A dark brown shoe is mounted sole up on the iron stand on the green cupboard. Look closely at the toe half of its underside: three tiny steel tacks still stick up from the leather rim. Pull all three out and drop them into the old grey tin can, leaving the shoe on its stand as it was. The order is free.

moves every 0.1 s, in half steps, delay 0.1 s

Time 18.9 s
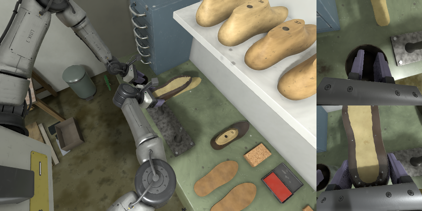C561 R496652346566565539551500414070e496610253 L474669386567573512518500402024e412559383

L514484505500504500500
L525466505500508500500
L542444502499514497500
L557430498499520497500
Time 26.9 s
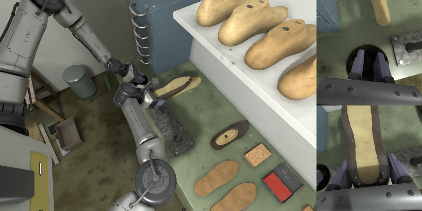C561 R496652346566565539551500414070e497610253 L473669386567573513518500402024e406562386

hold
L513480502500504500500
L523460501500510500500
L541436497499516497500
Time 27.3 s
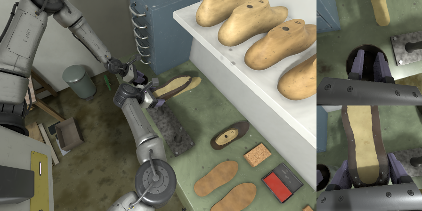C561 R496652346566565539551500414070e497610253 L475666386567573511516500401024e405559385

L554420491499520497500
L565412479501522498500
L569418470501522498500
L576426460499524497500
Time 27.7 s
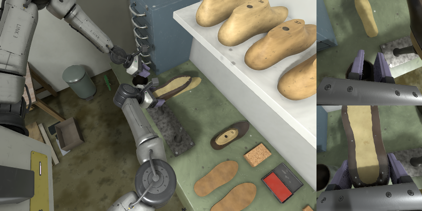C561 R496652346566565539551500414070e497610253 L486650382569573501501500400024e404551382

L579434455499524497500
L583444450499524497500
L586454445499524497500
L588466442501524498500
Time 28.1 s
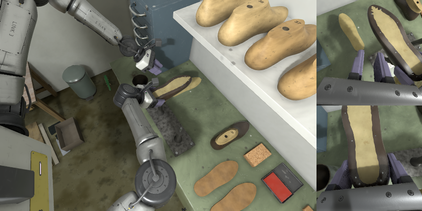C561 R496652346566565539551500414070e496610253 L503637372569572488483500401024e412549379

L591478441501522498500
L589490444499518497500
L582500452498514499500
L561506467
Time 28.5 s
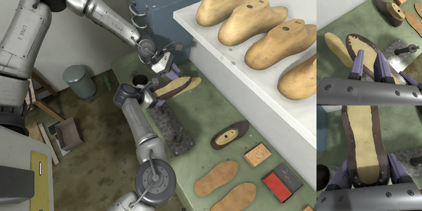C561 R496652346566565539551499414070e496610253 L521633359567571478468500405024e426554375

L542508481499502497500
L522504493
hold
hold
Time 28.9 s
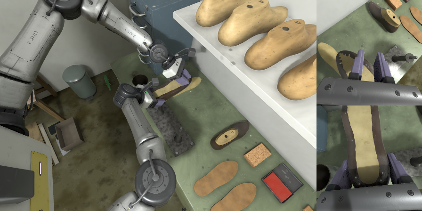C561 R496652346566565539551499414070e496610253 L529635355567571476466500406024e431557374

hold
hold
R526508508 L502506504500500500491
R528506509 L502516504
L502522504
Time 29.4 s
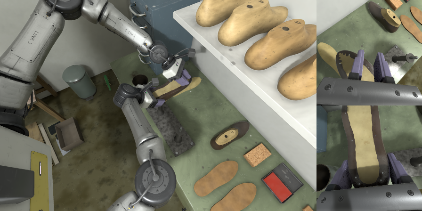C561 R496652346566565539551499414070e496610253 L528637355567571476466500406020e431558374

L504522505
L504520505
L505516503
L505508503
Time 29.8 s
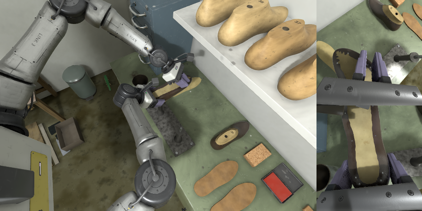C561 R496652346566565539551499414070e496610253 L528642355567571476466500406015e432561375

hold
hold
L503498502502500501485
hold
hold
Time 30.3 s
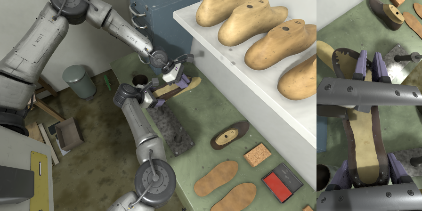C561 R496652346566565539551499414070e496610253 L528642355566571476466500406015e432561375

hold
hold
hold
hold
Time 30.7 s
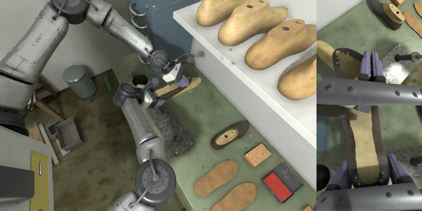C561 R496652346566565539551500414070e496610253 L528642355566571476466500406002e432561375

hold
L506488502
L508478503
L509472504
L510468507
R529506510 L514466507
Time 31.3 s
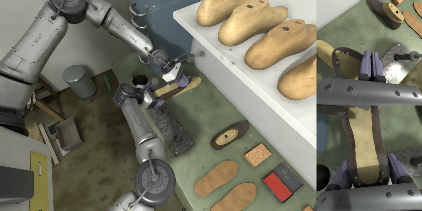C561 R496652346566565538551499414070e496610253 L528641355565572476466499406002e432560374

L516464509
L518458510
L519452511
L521446512501498491500
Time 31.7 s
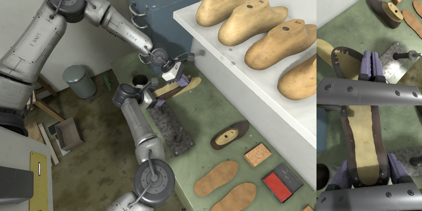C561 R496652346566565538551499414070e496609254 L527640355564573475466498406002e432558374

L516454509
L502486504
hold
hold
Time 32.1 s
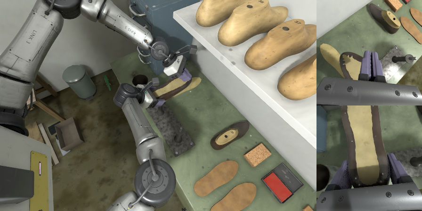C561 R496652346566565538551499414070e496610253 L529633356567571476466500406002e430556374

hold
R514502505501506498500 L489490512
R503500502500510500524 L471482524
R499500502 L445482542500494500500
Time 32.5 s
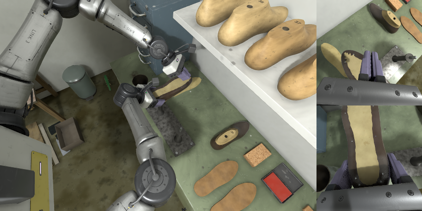C561 R496652346567565536548500412070e496610254 L526631359567571477467500406002e427555375

R500500500500504500500 L422492551499486502500
L411512553499480502500
L410530550501478503500
R500500500 L412548547501476503500
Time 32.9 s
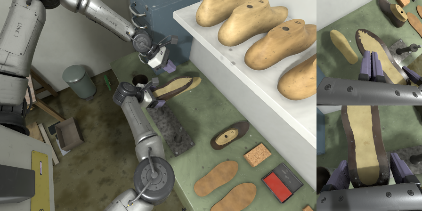C561 R496652346567565535547500412089e495610255 L508633369569571485479500402002e412549379

R498498499 L417558543501476503500
R488490492 L422568539501476503500
R477480484 L426574537502476501500
R461470476 L429580534502478501500
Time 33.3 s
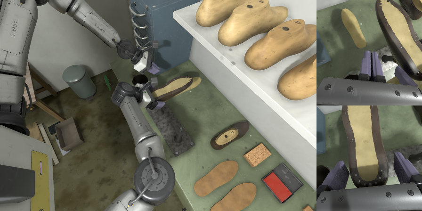C561 R494650344567565535547500412094e496609254 L491647378569572498497500400002e408550380

R453462470 L433582531501478503500
R449458468e507470500 L438578530499478502500
R451460469e505454503 L445572528499480502500
R459468475e502460504 L458556519501484503500
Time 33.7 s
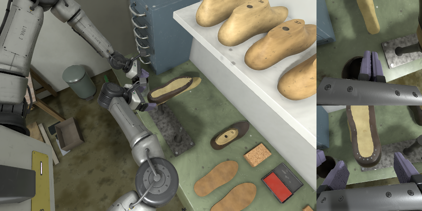C561 R483641338567565535547500412094e497603254 L478664385568573509513499401002e406559385

R474478482 L474536514502490501500
R487490491 L488518507
L496506502500498500500
hold
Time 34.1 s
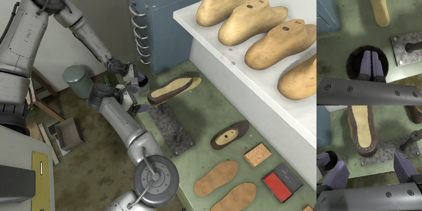C561 R480638335567565535547500412094e498600254 L474668387567573512518500402002e406562386

hold
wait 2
L498500499
L497502498
hold
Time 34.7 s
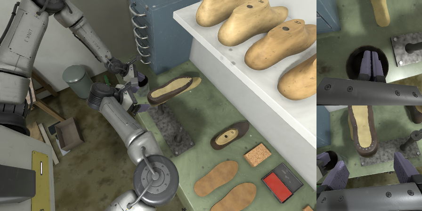C561 R480638335567565535547500412094e497600254 L474668386567573512518500402002e406562386

hold
hold
L500500500500500500522
hold
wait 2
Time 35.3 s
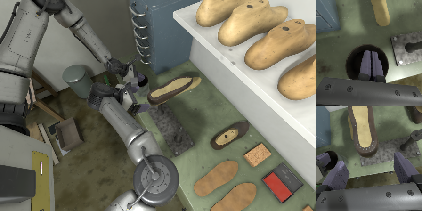C561 R480638335567565535547500412094e497600254 L474669386567573512518500402009e406562386

hold
hold
L500496500
L497484501
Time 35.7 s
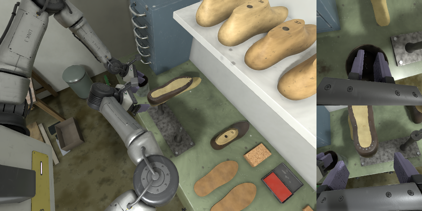C561 R480638335567565535547500412094e497600254 L474668386567573512518500402024e406562386

L494468498500500500540
L485452497500500500540
L476444496500500500540
L467446495500500500540
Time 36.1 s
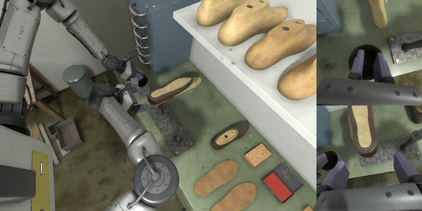C561 R480638335567565535547500412094e498600254 L470659386567573512518500402028e401553384

L464456492500500500540
L470468494500500500537
L479480495
hold
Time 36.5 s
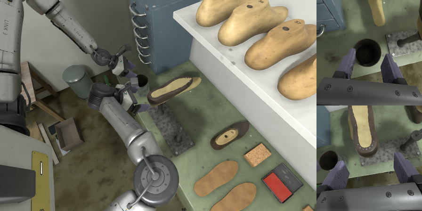C561 R480638335567565535547500412094e498600254 L464651384567573513518500402063e393547381

hold
hold
hold
hold
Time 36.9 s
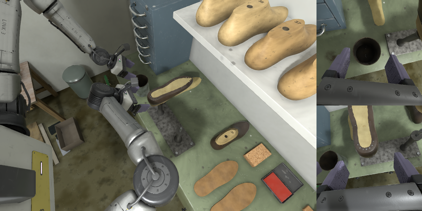C561 R480638335567565535547500412094e497600254 L464651384567573512518500402074e393546381

hold
hold
hold
hold
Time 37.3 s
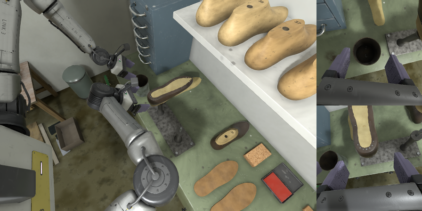C561 R480638335567565535547500412094e497600254 L464651384567573513518500402074e393546381

hold
hold
hold
hold
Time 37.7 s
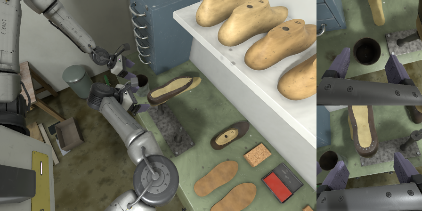C561 R480638335567565535547500412094e497600254 L464651384567573513518500402074e393546381

done
